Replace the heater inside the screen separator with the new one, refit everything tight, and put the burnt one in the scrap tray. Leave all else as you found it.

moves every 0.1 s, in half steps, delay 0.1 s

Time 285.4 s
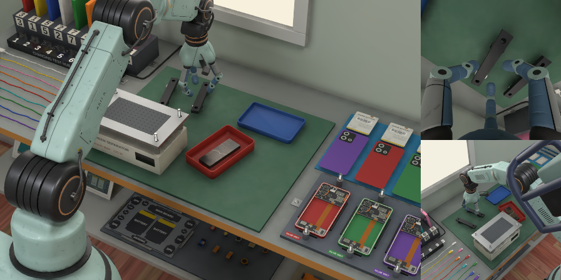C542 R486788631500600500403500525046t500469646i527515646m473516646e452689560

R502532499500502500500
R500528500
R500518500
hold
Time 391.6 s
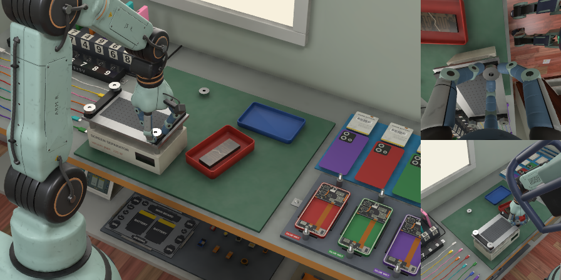C542 R462767561500600500402500479026t500478647i518510647m482511647e427647507

R501500502500598500500t500514494i486493492m514491491
R500500500501608502500t500514494i483492491m516489490
R500500500501608502500
R500500500500608500500i484494492
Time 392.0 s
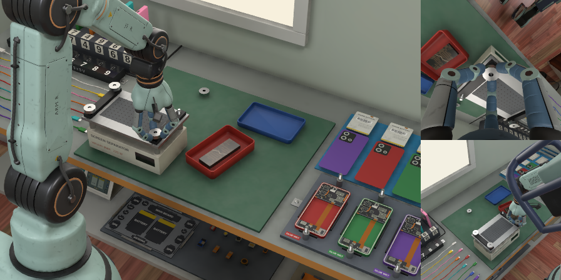C542 R462768561500600500413500549023t500481646i518508646m484512646e427647507

R501500502500610500500
R501500502501608502500
R501500502501610502500
R501500502500612500500
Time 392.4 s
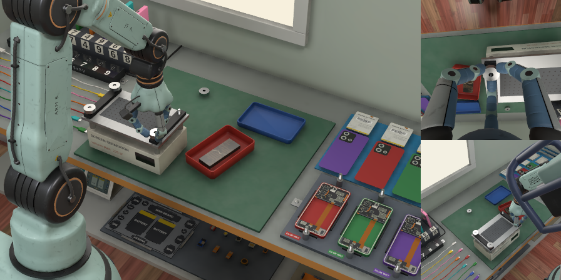C542 R462768561500600500478500597023t500481646i518508646m484512646e427647507

R500500500500610500500
R502498499503608501500i483495492m514488492
R502498499503608501500
R502500499500608500500
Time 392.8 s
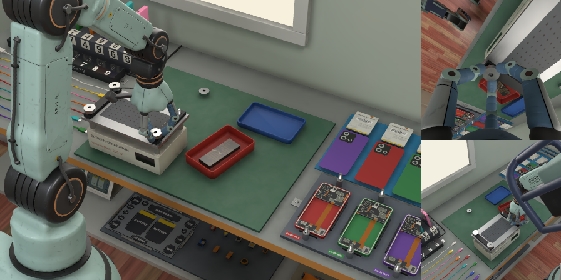C542 R462768561500600500557500582023t500481646i518508646m484511646e427647507

R502500499500610500500
R502500499500608500500
R502500499501608502500
R502500499501610502500
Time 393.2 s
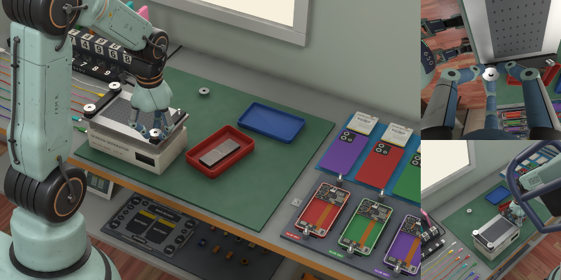C542 R462768561500600500599500514023t500481646i517509646m483511646e427647507

R501500497500612500500
R501500497500608500500
R501500497500608500500
R501500497500608500500
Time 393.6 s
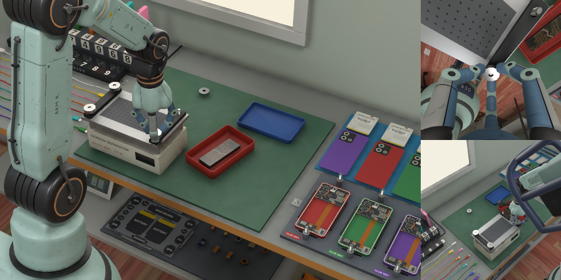C542 R462768561499600500576501435023t500481646i517509646m483511646e427647507

R499500498500608500500i483496492
R499500498500610500500
R499500498500608500500
R499500498500592500500
